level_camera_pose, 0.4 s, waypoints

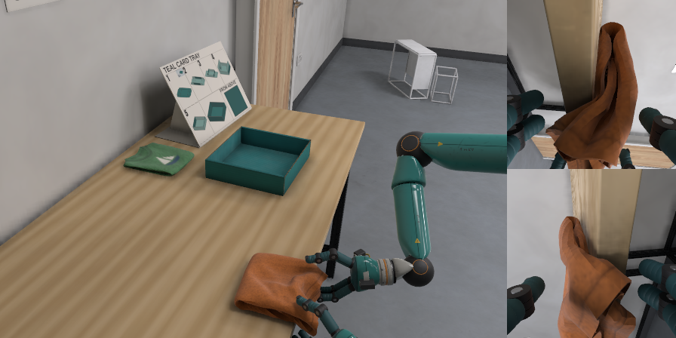R 162 743 839, -99 14 5, 14 99 0, 80, tips 0 -49 146, 12 48 147, -12 48 147. L 125 747 706, -67 6 74, -4 -100 5, 81, tips 0 50 145, 12 -48 147, -12 -48 147. Base. Camera 1548, 2 48 87, 100 -3 0
R541686460401514505514599500080t500500500i500500500m500500500 L531687426433506574496400505081t500500500i500500500m500500500 B500500500

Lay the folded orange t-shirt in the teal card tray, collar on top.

R539685460401514504514599500068t500511500i500493500m500493500 L530685427433507574495400505071t500494500i500504500m500504500
